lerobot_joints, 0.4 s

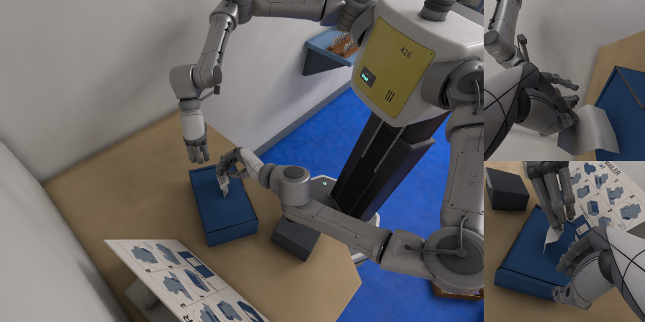R joints 82 46 -84 89 111 -43 -26, 680 -60 145, -7 1 -100, 23 97 -1, 24, tips 15 31 134, 25 70 135, 7 71 135, -11 71 132. L joints 53 56 -77 105 -31 -4 58, 646 50 164, 68 -31 -67, 5 93 -37, 0, tips 18 -48 134, 22 -58 136, 6 -49 132, -11 -50 130. Torso joints 763. Base. Camera 799 522 814, -26 -59 -77, -93 36 4
{"right_j1.pos": 81.5, "right_j2.pos": 45.8, "right_j3.pos": -84.4, "right_j4.pos": 89.5, "right_j5.pos": 110.5, "right_j6.pos": -43.4, "right_j7.pos": -25.8, "right_grip.pos": 23, "right_thumb_x.pos": 15.3, "right_thumb_y.pos": 30.9, "right_thumb_z.pos": 134.0, "right_index_x.pos": 24.9, "right_index_y.pos": 70.4, "right_index_z.pos": 135.3, "right_middle_x.pos": 6.6, "right_middle_y.pos": 71.1, "right_middle_z.pos": 135.0, "right_ring_x.pos": -11.3, "right_ring_y.pos": 70.9, "right_ring_z.pos": 131.5, "left_j1.pos": 53.4, "left_j2.pos": 56.0, "left_j3.pos": -76.8, "left_j4.pos": 104.6, "left_j5.pos": -31.2, "left_j6.pos": -4.2, "left_j7.pos": 58.0, "left_grip.pos": 0, "left_thumb_x.pos": 18.1, "left_thumb_y.pos": -47.5, "left_thumb_z.pos": 133.8, "left_index_x.pos": 22.4, "left_index_y.pos": -57.5, "left_index_z.pos": 135.9, "left_middle_x.pos": 5.8, "left_middle_y.pos": -48.9, "left_middle_z.pos": 132.5, "left_ring_x.pos": -11.3, "left_ring_y.pos": -49.6, "left_ring_z.pos": 129.6, "t1.pos": 762.5, "forward.pos": 0.0, "left.pos": 0.0, "turn_left.pos": 0.0}

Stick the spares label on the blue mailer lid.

{"right_j1.pos": 81.5, "right_j2.pos": 45.7, "right_j3.pos": -84.4, "right_j4.pos": 89.4, "right_j5.pos": 110.6, "right_j6.pos": -43.4, "right_j7.pos": -25.8, "right_grip.pos": 23, "right_thumb_x.pos": 15.1, "right_thumb_y.pos": 31.0, "right_thumb_z.pos": 133.9, "right_index_x.pos": 24.9, "right_index_y.pos": 70.3, "right_index_z.pos": 135.4, "right_middle_x.pos": 6.8, "right_middle_y.pos": 71.0, "right_middle_z.pos": 135.3, "right_ring_x.pos": -11.3, "right_ring_y.pos": 70.9, "right_ring_z.pos": 131.6, "left_j1.pos": 49.0, "left_j2.pos": 53.1, "left_j3.pos": -68.6, "left_j4.pos": 101.6, "left_j5.pos": -35.6, "left_j6.pos": -2.5, "left_j7.pos": 52.7, "left_grip.pos": 0, "left_thumb_x.pos": 17.6, "left_thumb_y.pos": -62.1, "left_thumb_z.pos": 127.9, "left_index_x.pos": 20.6, "left_index_y.pos": -38.4, "left_index_z.pos": 127.2, "left_middle_x.pos": 5.6, "left_middle_y.pos": -48.4, "left_middle_z.pos": 132.4, "left_ring_x.pos": -11.3, "left_ring_y.pos": -49.7, "left_ring_z.pos": 129.6, "t1.pos": 762.5, "forward.pos": 0.0, "left.pos": 0.0, "turn_left.pos": 0.0}
